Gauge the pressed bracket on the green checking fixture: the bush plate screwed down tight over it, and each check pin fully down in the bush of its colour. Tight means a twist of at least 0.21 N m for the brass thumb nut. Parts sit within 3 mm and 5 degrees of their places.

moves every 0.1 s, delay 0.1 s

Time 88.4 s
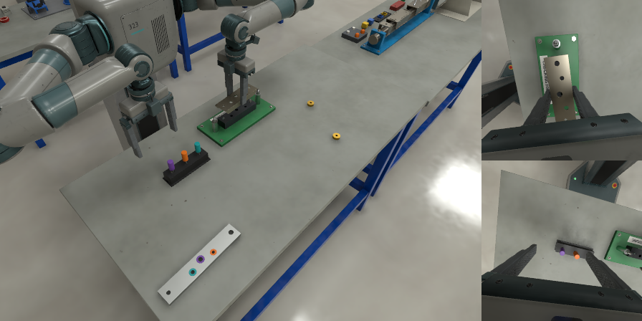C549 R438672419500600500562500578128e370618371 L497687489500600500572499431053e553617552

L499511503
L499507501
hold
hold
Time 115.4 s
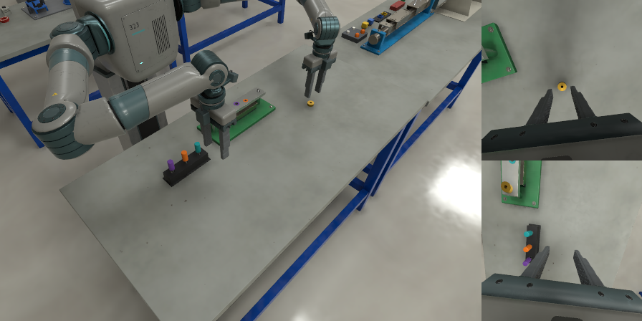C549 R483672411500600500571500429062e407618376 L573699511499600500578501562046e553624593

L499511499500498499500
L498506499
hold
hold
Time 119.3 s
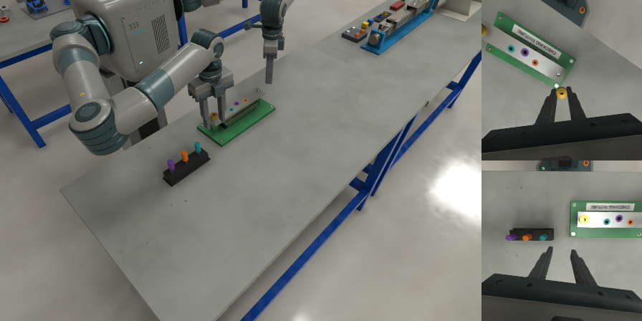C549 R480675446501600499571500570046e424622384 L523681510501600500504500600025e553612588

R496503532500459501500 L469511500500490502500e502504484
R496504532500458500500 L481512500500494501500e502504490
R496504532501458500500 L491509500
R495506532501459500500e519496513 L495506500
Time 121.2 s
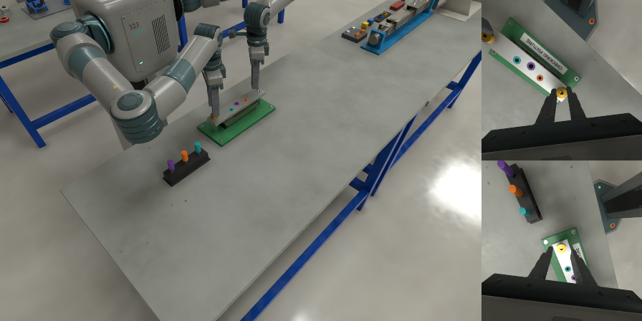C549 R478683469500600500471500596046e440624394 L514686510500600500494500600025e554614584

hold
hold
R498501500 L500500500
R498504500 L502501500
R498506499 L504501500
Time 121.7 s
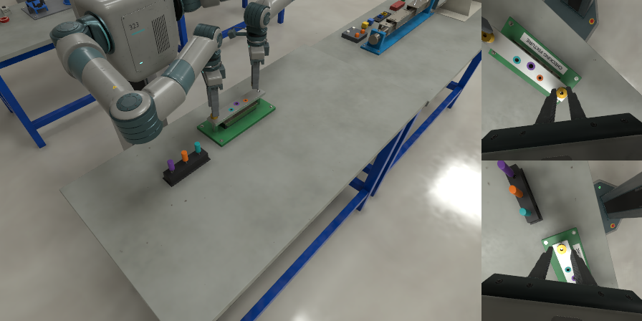C549 R477684469500600500471500596046e440625394 L515686510500600500494500600025e554614584

R498506499 L505502500
R498506499 L505502500
R498506500 L504503500
R498506500 L503503500
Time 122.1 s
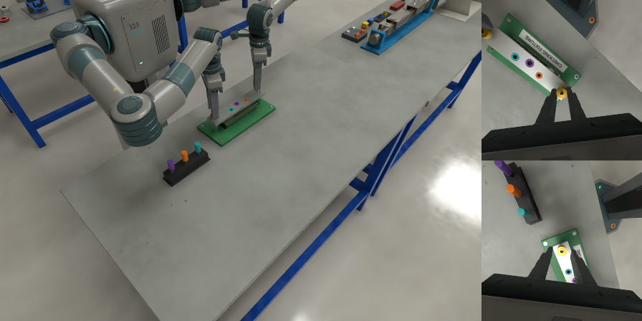C549 R477686469500600500471500596046e439626393 L517687510500600500494500600025e554615585

R498506500 L501504500
R498506500 L500504500
R498506500 L499504500
R499506500 L499505500
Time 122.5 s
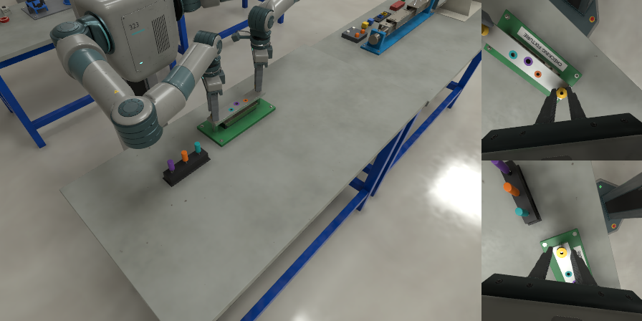C549 R477689469500600500471500596046e439629393 L518689510500600500494500600025e554616586

R499505499 L499505500
R499503499
hold
hold
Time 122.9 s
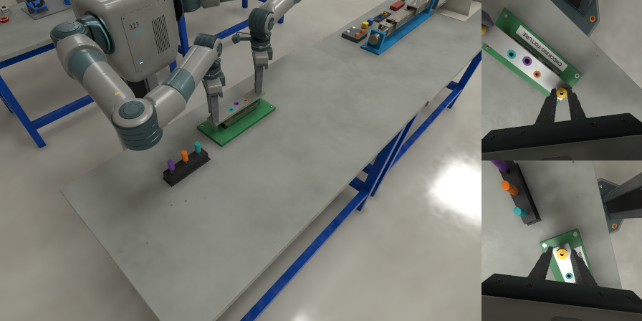C549 R477690469500600500471500596046e439630393 L518690510500600500494500600025e554617586

R499500500500500500469
hold
hold
hold
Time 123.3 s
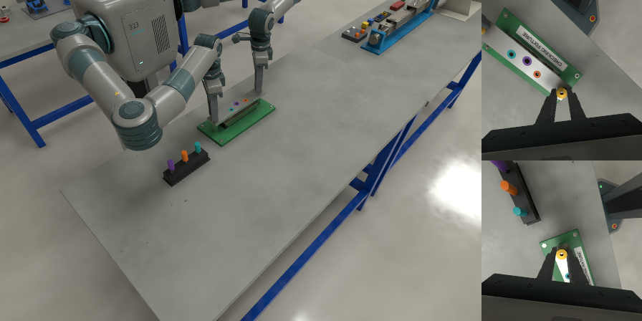C549 R477691469500600500471499596027e439630393 L518690510500600500494500600025e554617586

hold
hold
L499499500
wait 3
R499499500499523500500 L499500500500523500500
R499499500499547500500 L498500500500546500500
R499499499500563500500 L498501500500562500500e500502498
R499499499500566499500 L498501500500566500500
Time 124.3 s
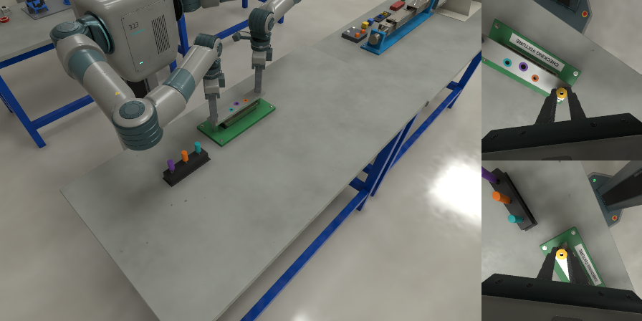C549 R477691469500600500506500600027e439630393 L518690510500600500528500596025e554618586

R499500499499566499500 L498501500500566500500
R499500498499566500500 L498500500500566500500e500502499
R499500498500566500500 L498500500500566500500
R499500498500567500500 L498500500500566500500
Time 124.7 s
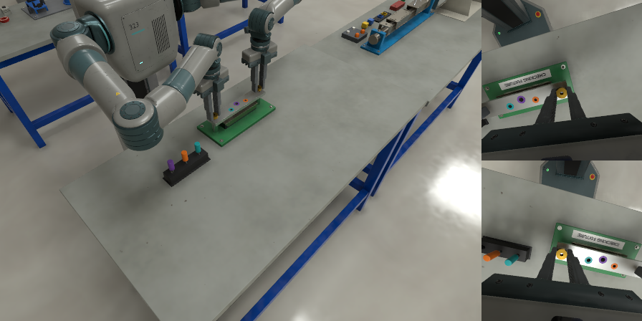C549 R477691469500600500578500563027e439630394 L518690510500600500590500544025e554618586

R498500498500567500500e499498499 L498500500500566500500e500503498
R498500498500567500500 L498500500500566500500
R498500499499566500492 L498500500500566500500e500501499
R497500499499566500500 L498500500500566500500
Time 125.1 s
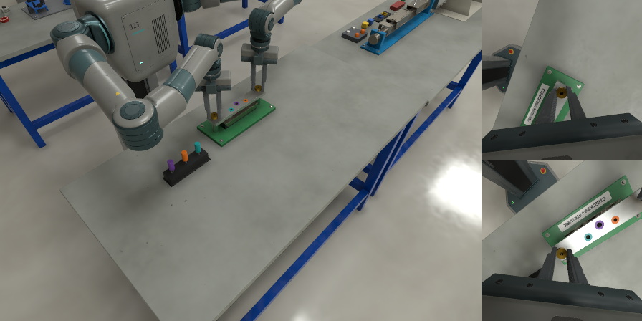C549 R477691469500600500599500484025e439630393 L518691510500600500593500463025e554618586

R497500499500566500500 L498500500500566500500
R497500499500566500500 L498500500500566500500e500501499
R497500499500566500500 L498500500500566500500
R497500499500566500500 L498500500500566500500
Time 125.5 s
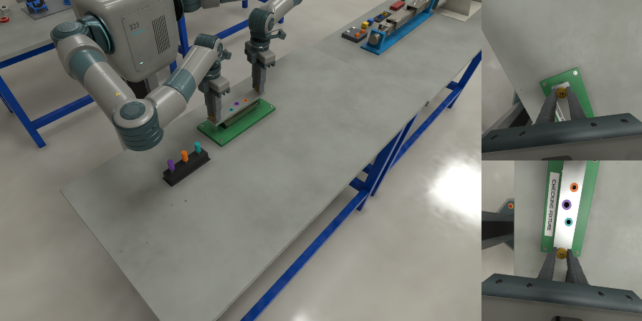C549 R477691469500600500554500416025e439630393 L518691510500600500535500406025e554619586

R497500499500567500500 L498500500500566500500e500502499
R497500499500567500500 L498500500500566500500
R497500499500567500500e499498499 L498500500500566500500
R497500499500566500500 L498500500500566500500
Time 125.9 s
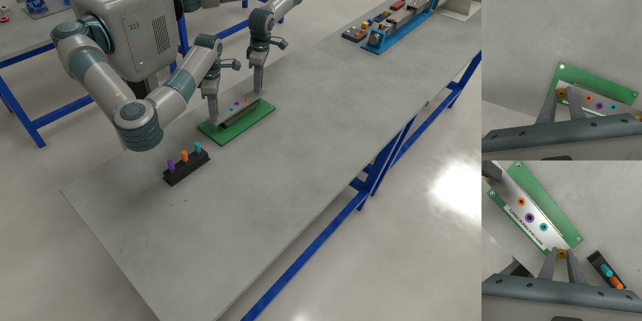C549 R477691469501600500484500401025e439631393 L518691510500600500464500407025e554619586

R497500499500566500500 L498500500500566500500e500501499
R497500499500566501500 L498500500500566500500
R497500499500566500500 L498500500500565500500
R497500499500563500500 L498500500500562500500e500501500
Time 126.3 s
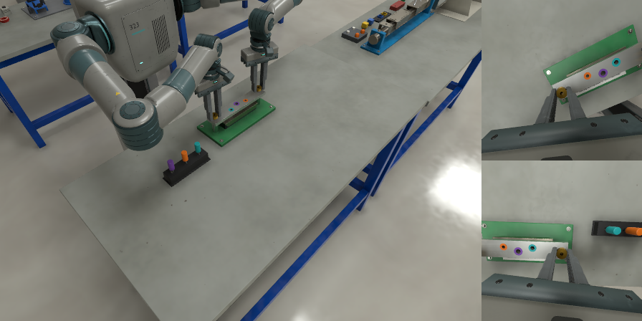C549 R477691469500600500411500455025e439630393 L518691510500600500403500474025e555620586

R497500499500546500500 L498500500500545500500
R497500499500523500514 L498500500500522500515
R497499499500487500509 L498500500500487500509
R498499500500458500500 L499500499500458500500
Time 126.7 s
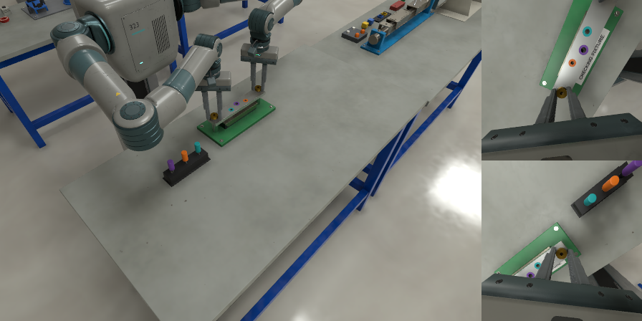C549 R477691469500600500400500502039e439630393 L518691510500600500402500522040e554620586

R499499501500440500500 L499499500500441500500
R499500501500435500500 L499499500500435500500e500499499
R499499500500434500500 L499499500500434500500
R499499500500434500500e499499499 L499498500500434500500
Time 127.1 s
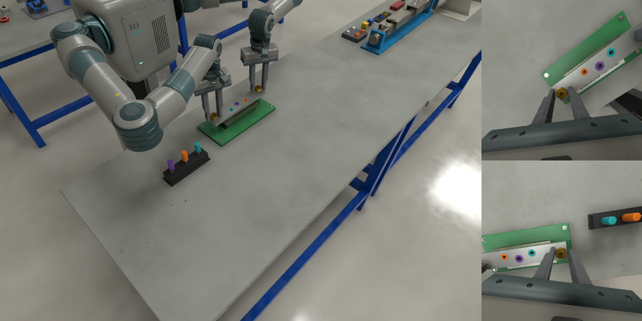C549 R477691469500600500424500436034e439631393 L518691510500600500412500452034e554620586

R499499500500434500500 L498498500500434500500
R499499500500434500500 L498499500500434500500e500498499
R499500500500434500500 L498500500500433500500
R498500500500434500500 L499499499500433500500
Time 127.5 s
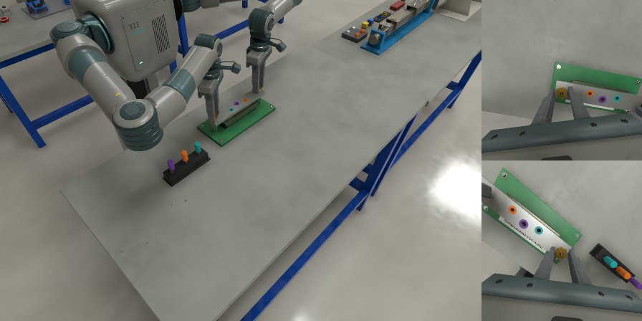C549 R477691469500600500496500400034e439630393 L518691510500600500477500403034e554619586

R498499500500433500500 L499499499500434500500e500499499
R498499500500433500500 L499499500500434500500
R499499500500434500500e499499499 L499499500500434500500
R499499500500434500500 L498499500500434500500
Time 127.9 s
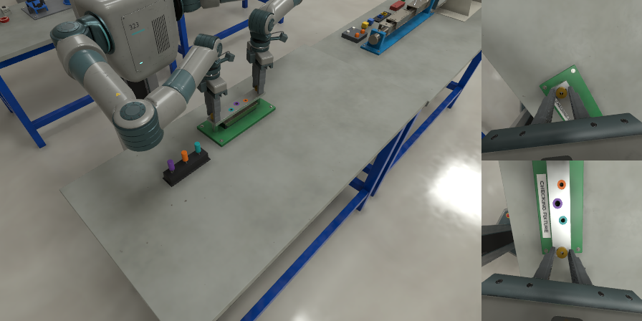C549 R477691469500600500572500431034e439630394 L518691510500600500557500418034e554619586

R499499500500434500500 L498499500500434499500
R499500500500434500500 L498499500500434499500e500499498
R499500500500434500500 L499499500500434499500
R499499500500434500500 L499499500500434500500
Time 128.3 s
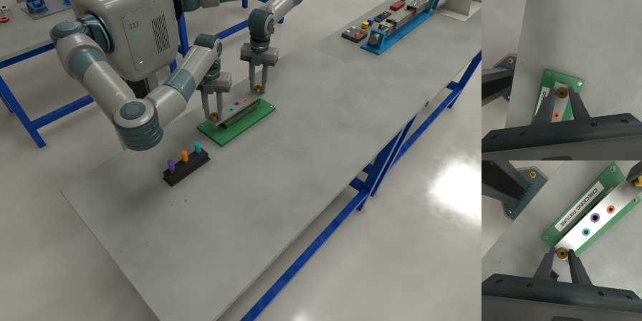C549 R477691469500600500600500496034e439630394 L518691510500600500597500477034e555619585

R498499500500434500500e499498499 L499499500500434500500e500498499
R498499500500434500500 L499499500500433500500
R498499500500433500500 L499499500500433500500
R499499500500433500500 L498499500500434500500e500498500
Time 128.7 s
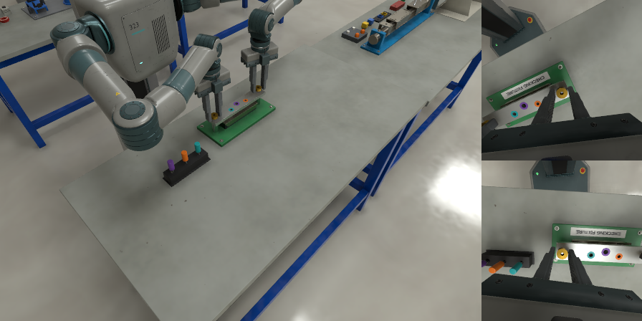C549 R477691469500600500562500579034e439630393 L518691510500600500576500565034e554618586

R499499500500434500500 L499499500500434499500
R499499500500434500500 L499499500500434499500
R499499500500434500500 L499499500500434500500
R499500500500437500500 L498499500500437500500e500500498
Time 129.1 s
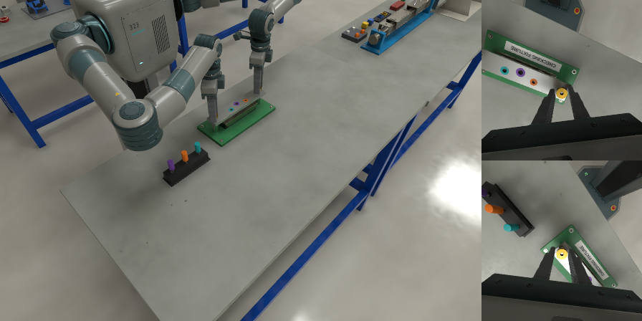C549 R477691469500600500483500598034e439630393 L518691510500600500503500600034e554618586

R499500500499454500500 L499499500500454500500
R498500500499478500485 L499499500500478500485
R498499500500513500500 L499499500500513500500
R499499500500542500500e499498500 L499499500500542500500e499500497
